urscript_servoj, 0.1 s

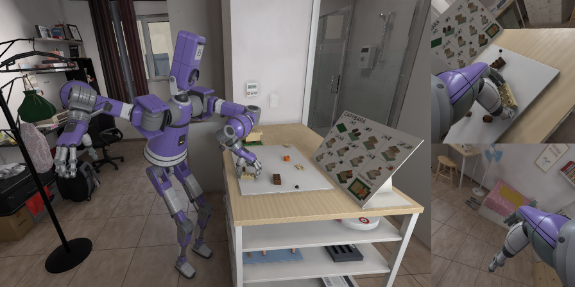R joints 87 142 -53 121 -89 68 -131, 209 -572 266, 0 0 -100, 54 -84 1, 96, tips 15 -12 123, 21 106 124, 4 106 125, -13 107 122. L joints 105 16 -93 108 44 -103 111, 484 -9 30, 0 0 -100, -92 -38 0, 68, tips 15 -5 124, 24 -87 125, 6 -88 125, -10 -40 66. Torso joints 437. Base. Camera 915 -783 553, -58 73 -38, 80 60 -6
servoj([1.5224, 2.4810, -0.9212, 2.1098, -1.5481, 1.1839, -2.2940]) # right
rq_move(0) # right
set_thumb([0.015, -0.012, 0.123]) # right
set_index([0.021, 0.106, 0.124]) # right
set_middle([0.004, 0.106, 0.125]) # right
set_ring([-0.013, 0.107, 0.122]) # right
servoj([1.8244, 0.2870, -1.6205, 1.8896, 0.7746, -1.7941, 1.9438]) # left
rq_move(75) # left
set_thumb([0.015, -0.005, 0.124]) # left
set_index([0.024, -0.087, 0.125]) # left
set_middle([0.006, -0.088, 0.125]) # left
set_ring([-0.010, -0.040, 0.066]) # left
set_torso([0.437])
set_base([0.000, 0.000, 0.0000])

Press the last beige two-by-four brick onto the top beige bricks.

rq_move(98) # left
set_thumb([0.015, -0.009, 0.124]) # left
set_index([0.024, -0.081, 0.125]) # left
set_middle([0.006, -0.083, 0.125]) # left
